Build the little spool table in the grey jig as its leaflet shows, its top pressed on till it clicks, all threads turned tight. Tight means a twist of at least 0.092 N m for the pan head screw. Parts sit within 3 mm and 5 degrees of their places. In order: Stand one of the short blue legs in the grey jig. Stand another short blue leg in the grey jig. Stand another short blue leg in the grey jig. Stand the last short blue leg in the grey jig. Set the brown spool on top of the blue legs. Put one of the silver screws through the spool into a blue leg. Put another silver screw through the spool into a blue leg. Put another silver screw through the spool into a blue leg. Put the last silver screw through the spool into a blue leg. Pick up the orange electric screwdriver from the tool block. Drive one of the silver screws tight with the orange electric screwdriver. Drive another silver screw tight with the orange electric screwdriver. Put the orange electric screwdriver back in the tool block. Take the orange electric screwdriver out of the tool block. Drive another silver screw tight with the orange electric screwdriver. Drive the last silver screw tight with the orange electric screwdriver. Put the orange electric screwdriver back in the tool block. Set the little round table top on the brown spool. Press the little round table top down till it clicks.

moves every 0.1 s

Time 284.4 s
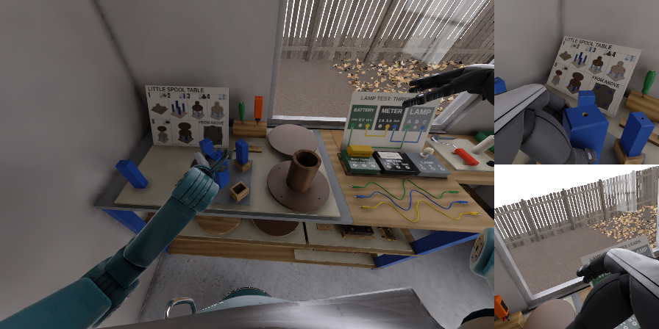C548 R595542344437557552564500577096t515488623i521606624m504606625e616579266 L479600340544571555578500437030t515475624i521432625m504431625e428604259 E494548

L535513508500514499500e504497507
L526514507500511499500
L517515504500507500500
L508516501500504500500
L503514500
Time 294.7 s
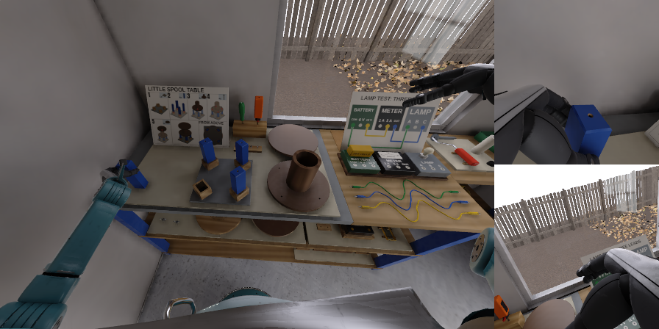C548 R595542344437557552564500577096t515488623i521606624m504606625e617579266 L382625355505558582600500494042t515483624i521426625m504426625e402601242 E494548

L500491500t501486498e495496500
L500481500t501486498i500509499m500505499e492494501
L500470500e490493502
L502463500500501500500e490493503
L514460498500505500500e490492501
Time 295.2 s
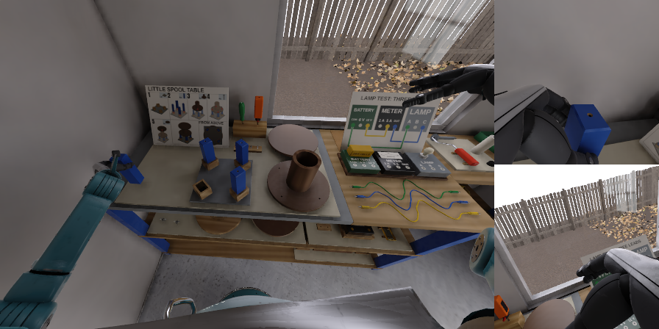C548 R595542344437557552564500577096t515488623i521606624m504606625e617579266 L382614355506558582600500493040t515481624i521426626m504425625e398598243 E494548

L528464496500509500500e491493498
L541477494500513500500e494497494
L549491493500516500500e497501492
L552499493500518500500e499502491
L553500493501518500500e500502494
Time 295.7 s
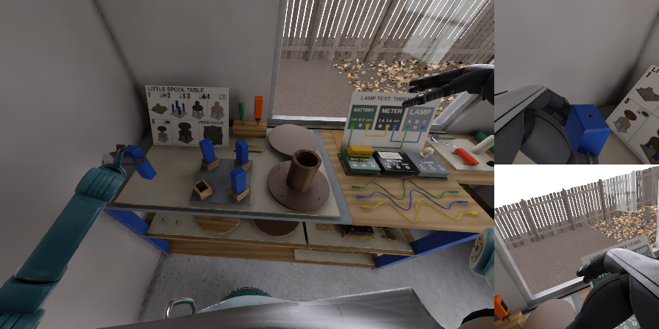C548 R595542344437557552564500577096t515488623i521606624m504606625e616579266 L404604352525558578595500470040t515481624i521426626m504425625e396597240 E494548

L553500493500518500500e501502496
L553499493500518500500e502501499
L553499494500518499500e503501502
L553499494500517499500e503501505
L552499494500517500500
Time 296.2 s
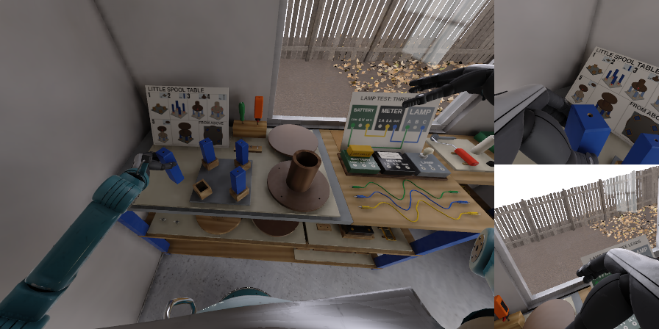C548 R595542344437557552564500577096t515488623i521606624m504606625e616579266 L433604348548558566581500441040t515481624i521426626m504425625e397598240 E494548

L549500494500517500500t503487498i499509498
L540504495500514500500
L529509496500510499500
L516514498500505500500
L506516499500502500500
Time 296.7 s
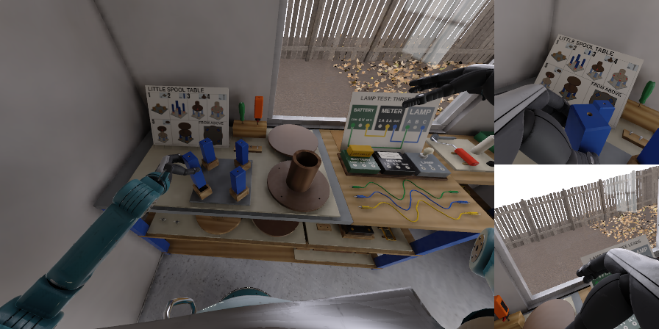C548 R595542344437557552564500577096t515488623i521606624m504606625e616579266 L452607346561558554567500425040t516481624i521426625m504426625e401600242 E494548

L501510500
hold
L500500500t500486497
hold
hold
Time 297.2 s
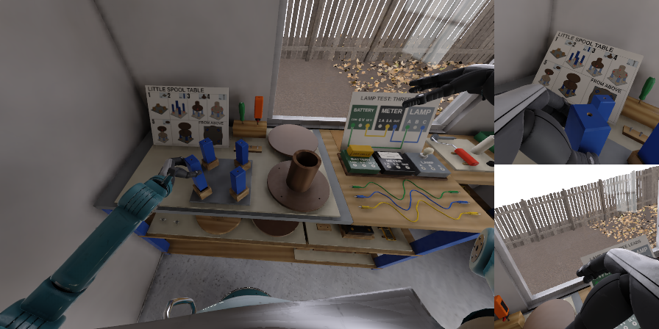C548 R595542344437557552564500577096t515488623i521606624m504606625e616579266 L453610346561558554566500425040t516481624i521426625m504426625e402601241 E494548

L500501500500501500500
L500503500501501501500e496498501
L500505501501501502500e497498500
L500505501
L500505500
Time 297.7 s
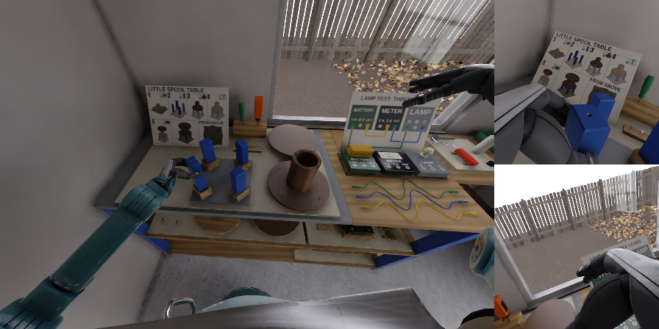C548 R595542344437557552564500577096t515488623i521606624m504606625e616579266 L453612346561558554565502424040t515481624i521426625m504426625e401600241 E494548

L500506499
L500506500
L500506500
L500506500
L500506500
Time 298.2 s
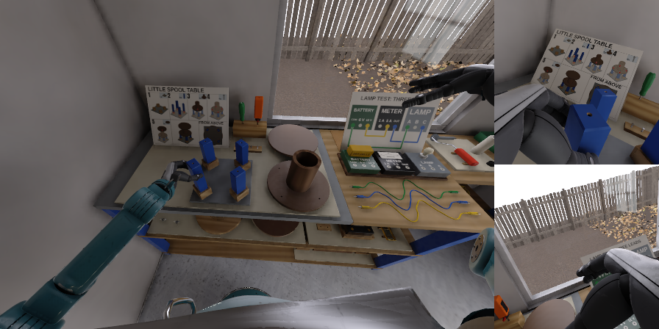C548 R595542344437557552564500577096t515488623i521606624m504606625e616579266 L453615346561558554565502424040t515481624i521426625m504426625e402601240 E494548

L500506500
L500505500
L500505500
L500506500
L500506500
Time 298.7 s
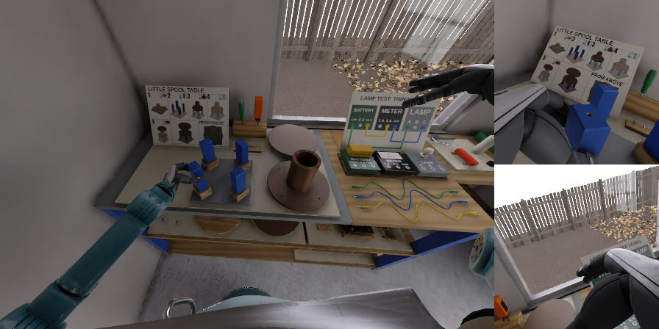C548 R595542344437557552564500577096t515488623i521606624m504606625e616579266 L453618346561558554565502424040t515481624i521426625m504426625e403602239 E494548

L499506500
L499505500
L500505500
L500506500
L500506500t500487498
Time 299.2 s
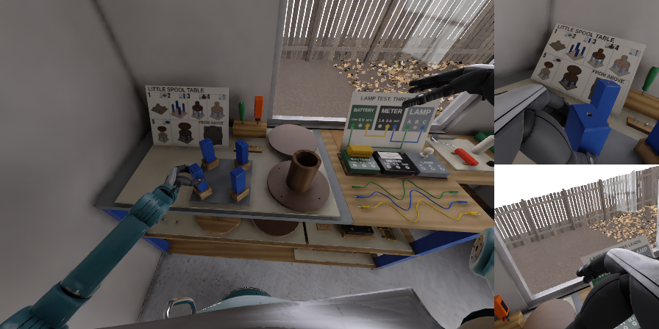C548 R595542344437557552564500577096t515488623i521606624m504606625e616579266 L453621346561558554565502424040t515481624i521426625m504426625e404602238 E494548

L500504500
L500502500
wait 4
Rt500497499i500504498m500502499
Rt499489495i500513494m500508496
Rt499482489i500520487m500515490
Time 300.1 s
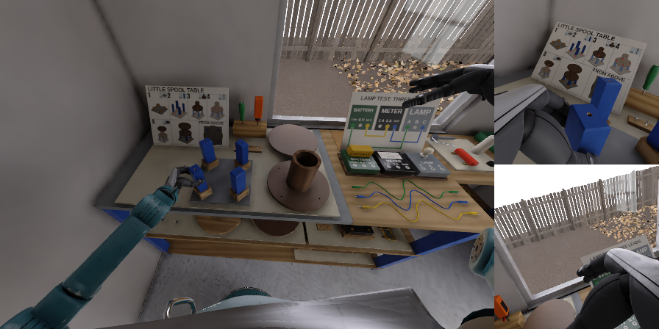C548 R595542344437557552564500577096t515485622i521608623m504609624e616579266 L453622346561558554565502424040t515482624i521426625m504426625e404603238 E494548

Rt502479486i500521485m500516489
Rt501485488i500515488m500516488
Rt502492492i500507492m500511491
Rt501497496
Rt498499498
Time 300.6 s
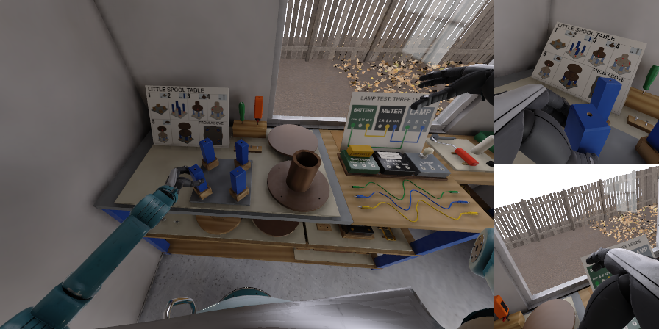C548 R595542344437557552564500577096t516464607i521629607m504629609e616579266 L453622346561558554565502424040t515482624i521426625m504426625e404603238 E494548

R499501500t499502502i500497503m500497503 Lt500490499i500506499m501503500
R495509501t499508507i500491508m500491508 Lt500497500i500502500m500501500
R490518502500499500500t500512510i500489510m500488510 Lt500501500i500499500m500499500
R484530504500498500500t500511508i500489508m500489508 Lt500501500i500499500m500499500
R480539505500498500500t500508505i500494504m500494504 Lt500502500i500498500m500498500
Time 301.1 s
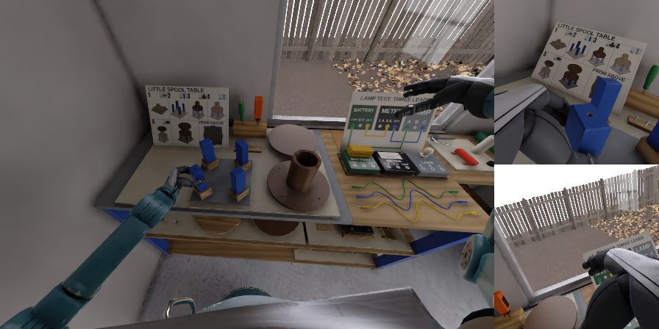C548 R591549345436557551563500578096t515474615i521619616m504619618e613585264 L453622346561558554565502424044t516483624i521425625m504425625e404603238 E494548

R476544505500498500500t500503502m500499500 Lt500502500i500498500m500497500
R475546505500498500500t500508503i500490504m500495501 Lt500506500i500494500m500494500
R475548505500497500500t500496497i500499501m500499501 Li500493500m500494500
R475548506500497500500t500498499 L500499500m500495500
R475547506500498500500t500503501i500501500m500500501 L497492497
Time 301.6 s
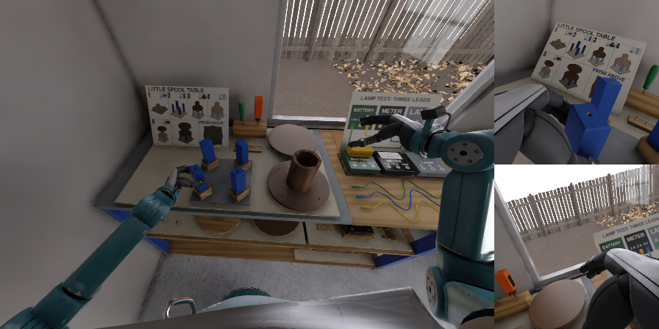C548 R578573347434557548559500581096t515477617i521614619m504615620e600600253 L453622346561558554565502424056t515489624i521418626m504418625e404603238 E494548

R475547505500498500500t501518506i500489503m500494501 L493485494
R476545505500498500500t500500501i500501500m500501500 L489479491e482490496
R478541505499498500500t500495498m500502499 L487475489e478487496
R483532504499498500500 L485474488
R488523502 L482477487
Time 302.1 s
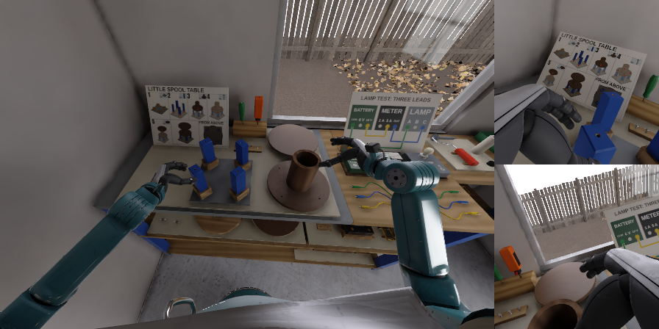C548 R566595350432558545556500583096t515479618i521615619m504616620e590607245 L447611341561558554565502424057t515489624i521417625m504417625e395597235 E494548

R494512501 L473488485500498500500
L464499484500496500500
L458508483500495499500
L456511483500494499500e480480469
L454512483500494499500
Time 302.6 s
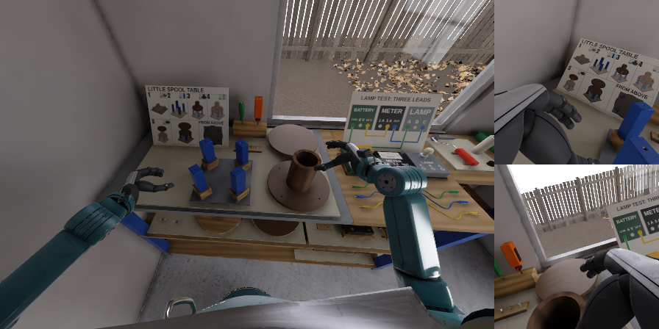C548 R565598350432558545556500583096t515478617i521615619m504616619e588608244 L428610332557558558570501429057t515489624i521417625m504417625e384588222 E494548

L455511483500494499500
L457511483499494500500
L461510485499495500500
L470508489500496500500
L479506492500497500500
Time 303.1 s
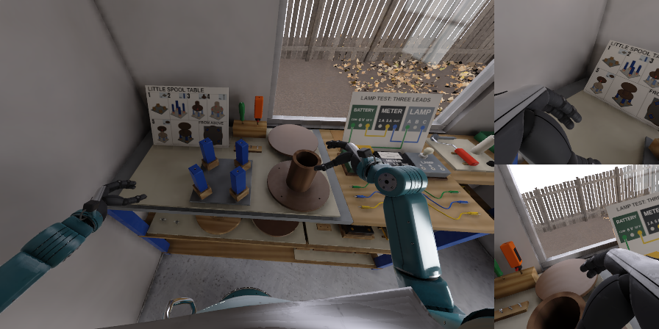C548 R565598350432558545556500583096t515478617i521615619m504616619e588608244 L407616325553557563577500436057t515489624i521417625m504417625e380580210 E494548

L490503496500498500500
L497501499
hold
hold
R496508503 L500500500
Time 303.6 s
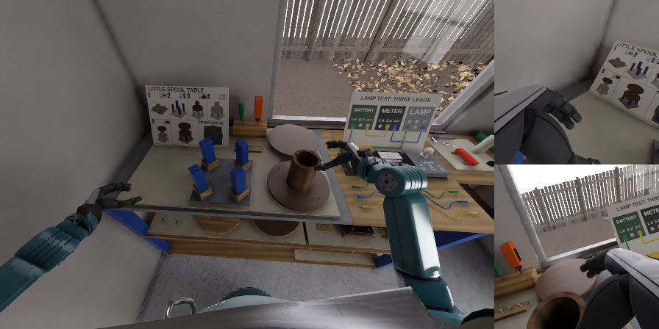C548 R565599350432558545556500583096t515478617i521615619m504616619e588608244 L404616323552557564578500437057t515489624i521417625m504417625e380579208 E494548

R492517506
R489523508
R487526508
R486524509501500500500
R486520509
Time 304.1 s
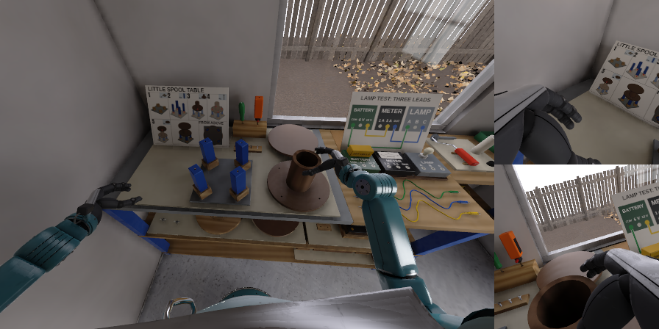C548 R558611355432557546555500583096t515478617i521615619m504616619e582610244 L404616323551557564578500437057t515489624i521417625m504417625e380579208 E494548

R487515509
R489511508
R493506504
R498502501
hold
Rt500502502i500497501m500498502
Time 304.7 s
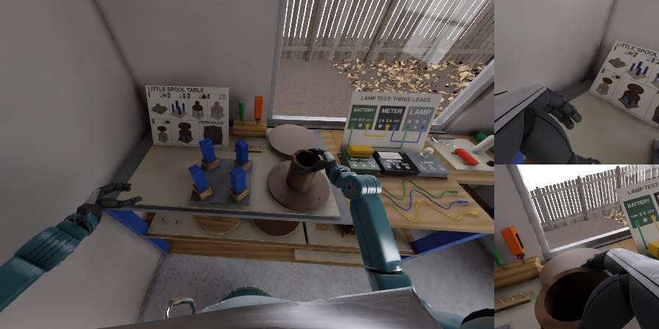C548 R554614357432557546556500583096t515478617i521616619m504616619e578611245 L404616324551557564578500437057t515489624i521417625m504417625e380579208 E494548

Rt500504503m500496503
Ri500498501m500495503
Rt500504502m500494503
Rt500507503i500501500m500495503
Rm500495503
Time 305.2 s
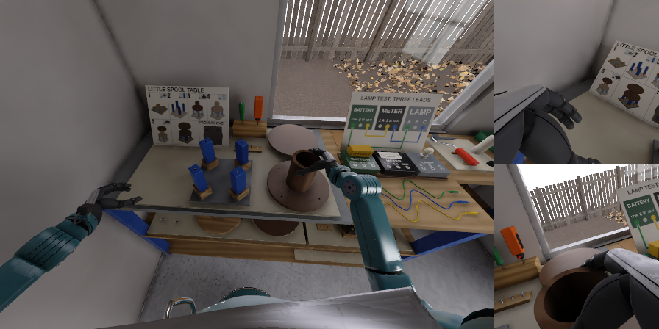C548 R554614357432557546556500583096t515483621i522615619m504609624e578611245 L404616323552557564578500437057t515489624i521417625m504417625e380579208 E494548

Rt500504502m500495502
Rt500500499i499497501m500499500
Rt500516503i499486505m500493501
Rt501535504i499476507m500487501
Rt502546501i499470506m500482501
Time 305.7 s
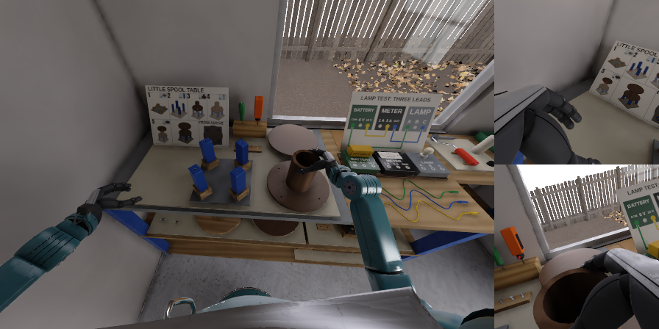C548 R555614357432557546556499583096t515493623i522609621m504606625e578611245 L404616324552557564578500437057t515489624i521417625m504417625e380579208 E494548

Rm500482501
R500499500i498473505m500481501
R500493500
R500484500
R500473501
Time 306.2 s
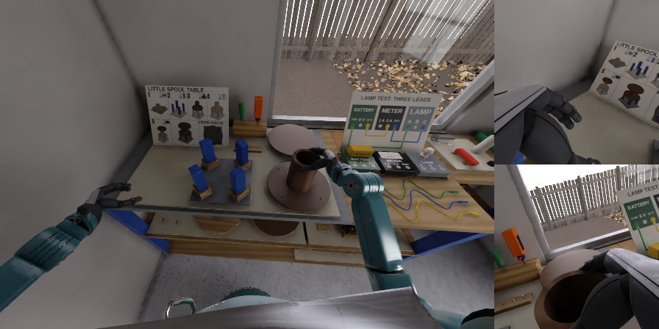C548 R554611357432557546556500583096t514494623i521607622m502605625e578611246 L404616323551558564578500437057t515489624i521417625m504417625e380579208 E494548

R500465500
R501456500
R501451500
R500449500
R499449499
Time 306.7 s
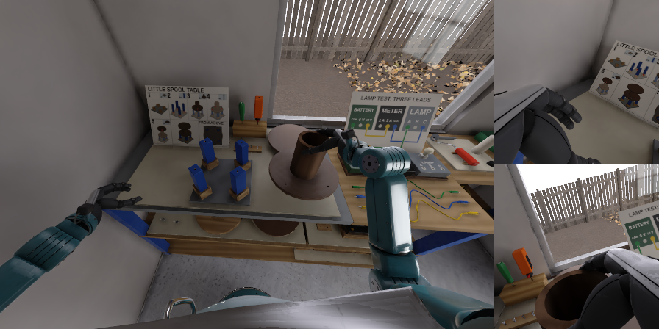C548 R554588357432557546556500583096t514495624i521609621m502607625e580608256 L404616323551558564578500437057t515489624i521417625m504417625e380579208 E494548

R498449499m503479501
R495450500
R485454501
R473461502
R459473503
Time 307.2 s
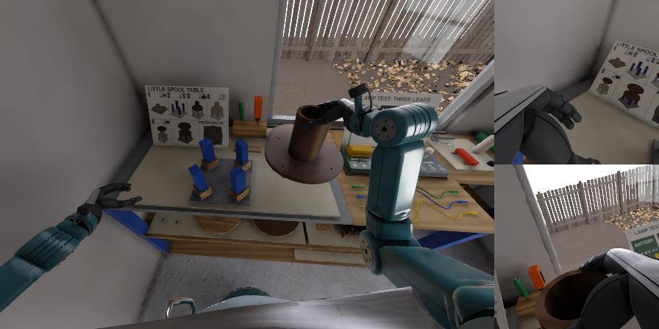C548 R546565358432557546556500583096t515495624i522609621m502607625e579600275 L404616323551558564578500437057t515489624i521417625m504417625e380579208 E494548

R450484503
R446491503e479491519
R445493504e486488518
R446495504e491485520
R446497503e492483521
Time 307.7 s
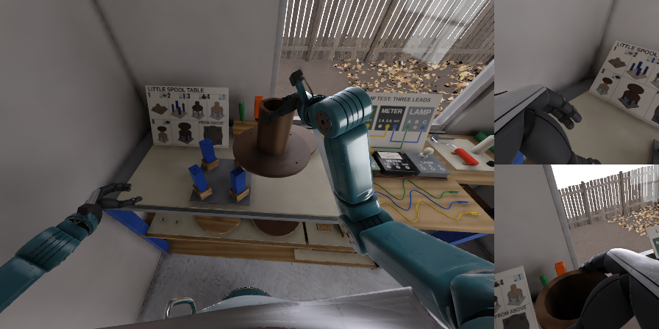C548 R517562360432557546556500583096t515496624i522609621m503607625e569594286 L404617323551558564578500437057t515489624i521417625m504417625e380579208 E494548

R446499503e489482521
R447500504e488480521
R448502503e489477522
R450504503t501537500i498472505m503478501e488475521
R451507503e482479517
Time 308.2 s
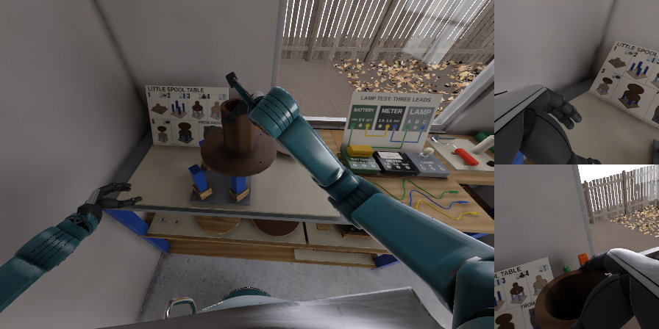C548 R489564362432557546556499583096t515495624i521609621m503607625e563583297 L404617323551558564578500437057t515489624i521417625m504417625e380580208 E494548

R454508503e473487509
R460510503e472495502
R468510502e476499499
R481511501e486502497
R491511500t503539500i498476504e495504496
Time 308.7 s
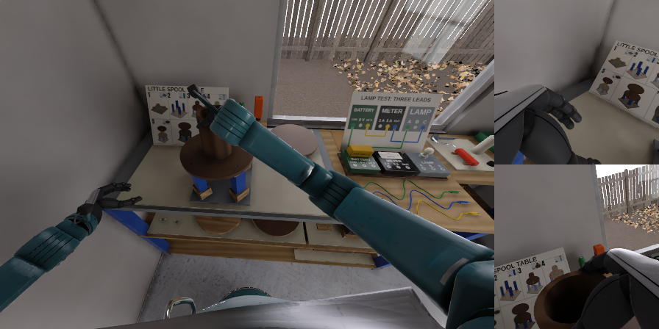C548 R473570363432557546556500583096t513494623i521606622m503605626e551580299 L404616323551557564578500437057t515489624i521417625m504417625e380579208 E494548

R498507499e500503497
hold
hold
hold
R501501500501500499500
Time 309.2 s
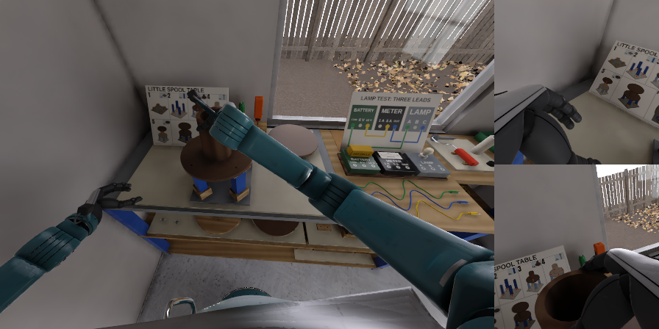C548 R472572363432557546556499583096t513495624i521608621m503607625e551581298 L404617323552557564578500437057t515489624i521417625m504417625e380580208 E494548

R501502500502501499500
R502503500502501499500t504538500
R502503499502501499500
R501502499502501499500
hold
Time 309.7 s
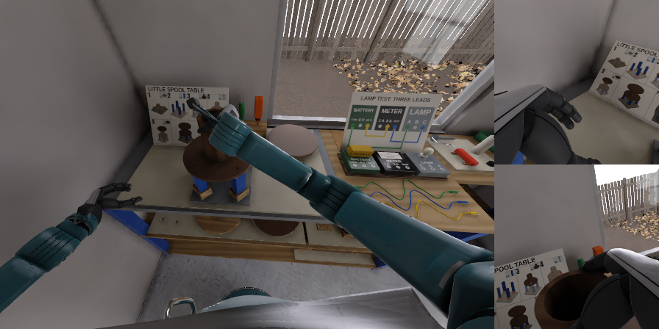C548 R473573363434557550557494582096t514495624i521608621m504607625e551582298 L404617324552557564578500437057t515489624i521417625m504417625e380580208 E494548

hold
R501499500
hold
R501500500499500500500
R501502499
R501504499
R501505500
R501505501
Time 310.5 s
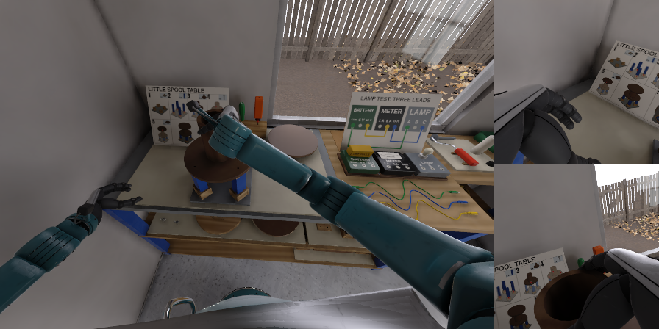C548 R472574363434557550556493582096t514495624i523608621m504607625e551583298 L404617324552557564578500437057t515489624i521417625m504417625e380580208 E494548

R502504501
R502503501498500501500
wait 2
R502502502
R502500502t504538500i495475505m501477501
hold
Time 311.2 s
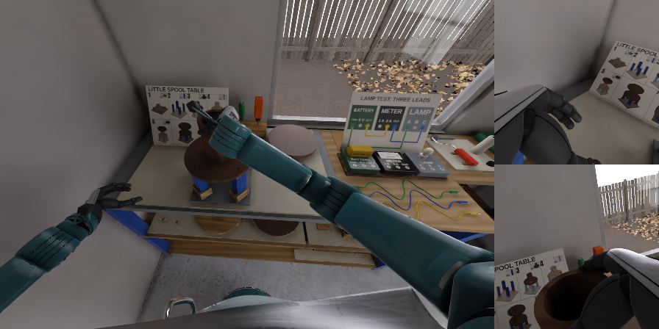C548 R473574363434557549556493582096t515495624i523608621m505607625e551583298 L404617324552557564578500437057t515489624i521417625m504417625e380580208 E494548

R503502502497500502500
R502502501498500503500
R501504499
R500505499
hold
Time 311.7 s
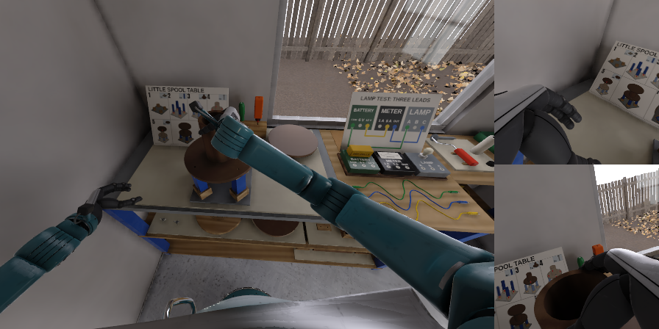C548 R473575363433556549556495582096t515495624i522609621m504607625e552583297 L404617324552557564578500437057t515489624i521417625m504417625e380580208 E494548

hold
R501499501499500500500
hold
hold
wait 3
R500499500498500502500
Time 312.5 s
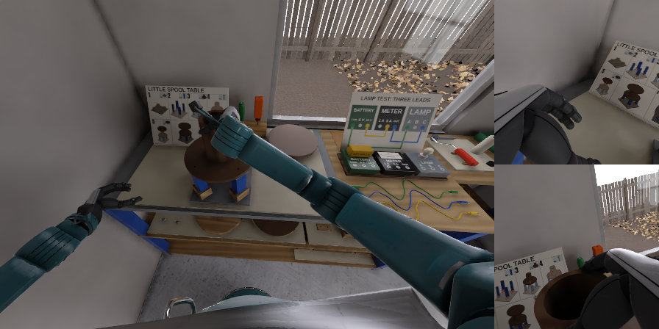C548 R473575363434557549556494582096t516495624i521609621m504607626e552583297 L404617324552557564578500437057t515489624i521417625m504417625e380580208 E494548

R500497500
R500497500
R499499499
R499501499
R499503499
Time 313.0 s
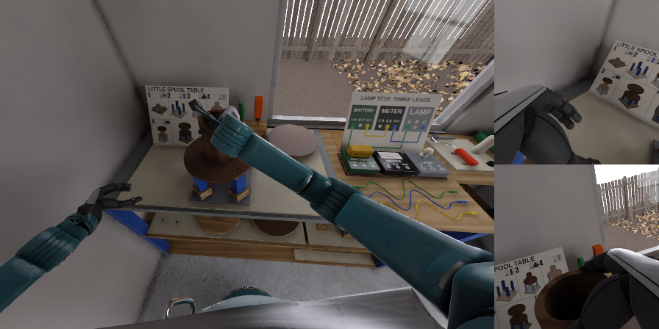C548 R473575363433556549556495583096t515495624i521609621m504607625e552583297 L404617324552557564578500437057t515489624i521417625m504417625e380580208 E494548

R500503499
hold
R500502500
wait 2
R500499500500500500500
hold
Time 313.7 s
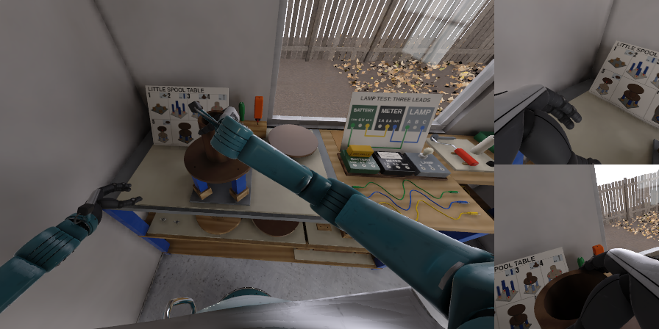C548 R473575363434556549556494583096t515495624i521609621m504607626e552584297 L404617324552557564578500437057t515489624i521417625m504417625e380580208 E494548

hold
Rt502537500m502476501
R500499500500500500500
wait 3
R500500500t500527501i498481504m502482501
Rt500509501i499494502m501494501
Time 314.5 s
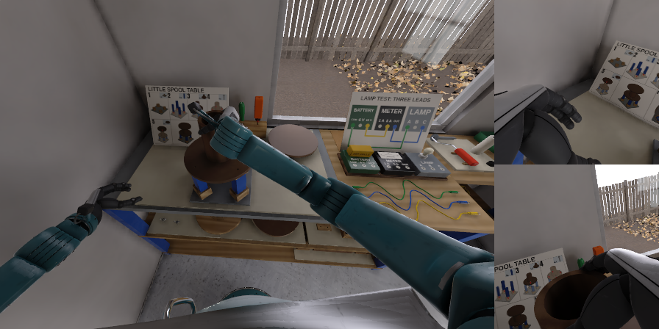C548 R473575363434557550556493582096t516495624i521609621m503606626e552583297 L404617324552557564578500437057t515489624i521417625m504417625e380580208 E494548

Rt500499500i500501500m500501500
Rt500499500i500502499m500502499
Rt500498500i500502498m500503498
Ri500502498m500503498
Rt501494499i500506496m500506496
Rt501485494i500512493m501508495
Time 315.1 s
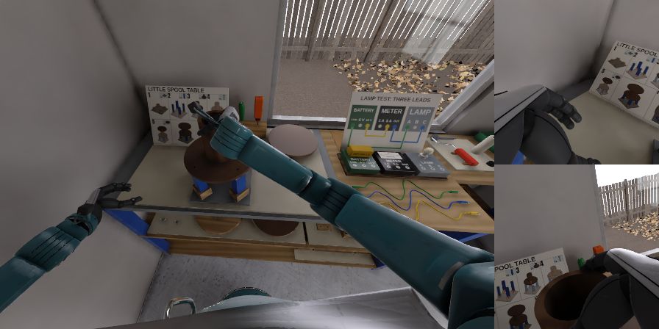C548 R473575363434556549556493583096t515490623i521613619m503611623e552583297 L404617324552557564578500437057t515489624i521417625m504417625e380580208 E494548

Ri500509495m501505497
Rt499492496i500504498m501501499
R501499499t499499498i500499501
R504493497498500501500i500497502
R509485494497500502500t500501500i500496503
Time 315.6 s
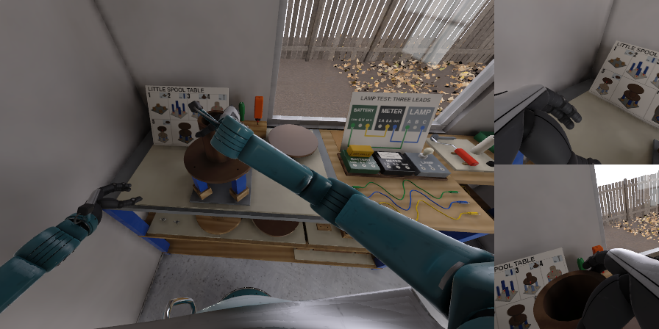C548 R474574363434557549556495583096t515479618i521620615m504615620e552583297 L404617324552557564578500437057t515489624i521417625m504417625e380580208 E494548

R513477491t502500500i500496503
R515471490i500495503
R516469489i500497502e507489509
R519472491500498498500e513487510
R528486498501492493500e532488508
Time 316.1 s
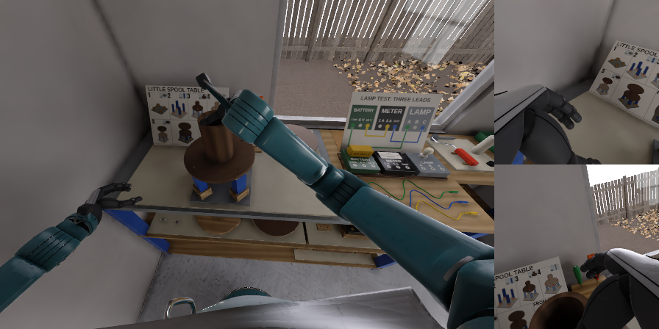C548 R482560358433557547555496583096t517479618i521615619m504615620e556579300 L404617324552557564578500437057t515489624i521417625m504417625e380579208 E494548

R537501504501486488500t499500500e549492503
R543513509501481485500e558495497
R544519511501479484500t498500500e559494492
R543521512501479484500e556491489
R543522512501479484500
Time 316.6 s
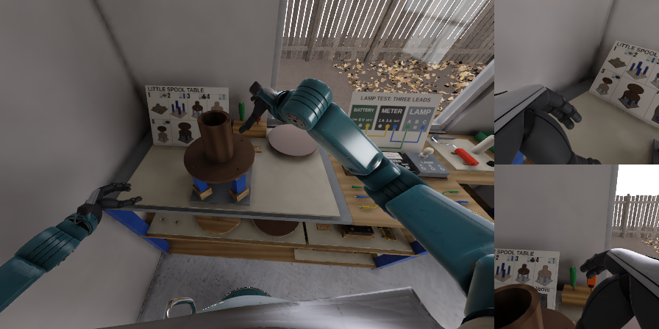C548 R503566361438574528523483596096t515479618i521615619m504615620e584575298 L404616323552557564578500437057t515489624i521417625m504417625e380579208 E494548

R543522513501479483500
R543522512501479483500
R542521512501479483500
R542521512501479483500
R542521512501479483500
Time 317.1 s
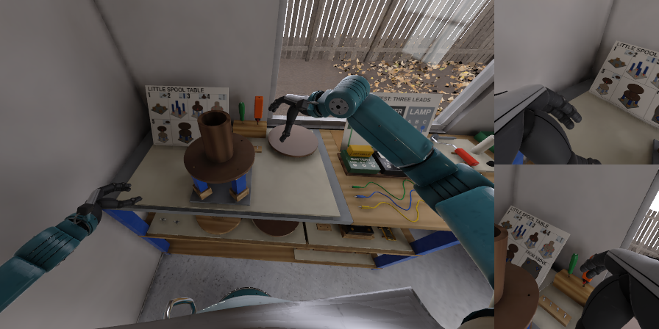C548 R526578367457590509480481596096t515479618i521615619m504615620e602567293 L404616323552557564578500437057t515489624i521417625m504417625e380579208 E494548

R542522511501479483500
R541522511501479483500
R541523510501479483500
R539521510501480484500
R536520509501481485500
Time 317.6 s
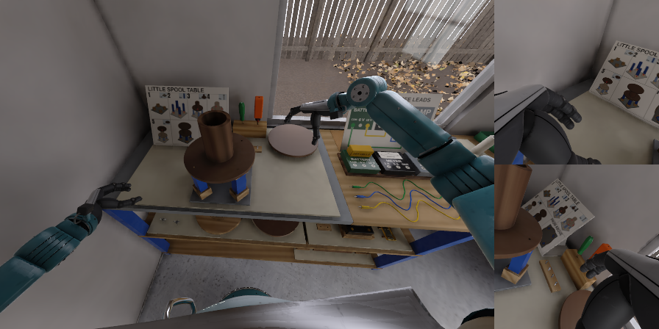C548 R549590372484599499442491581096t515479618i521615619m504615620e605562293 L404616323552557564578500437057t515489624i521417625m504417625e380579208 E494548

R529516507501484487500
R523513505501488490500
R513507503501493494500
hold
hold
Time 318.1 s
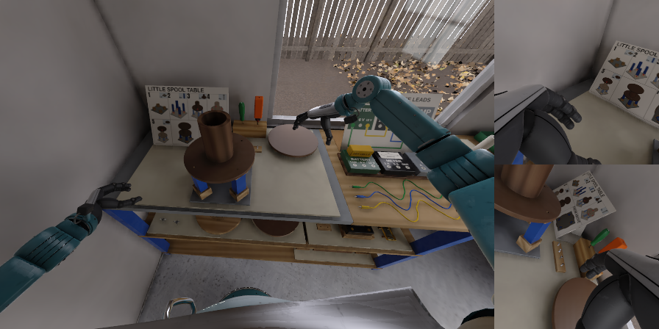C548 R560596375498600499427500568096t515479618i521615619m504615620e604560295 L404616323551557564578500437057t515489624i521417625m504417625e380579208 E494548

hold
R500500500 B502500504
B507498515
B515497530
B522496545
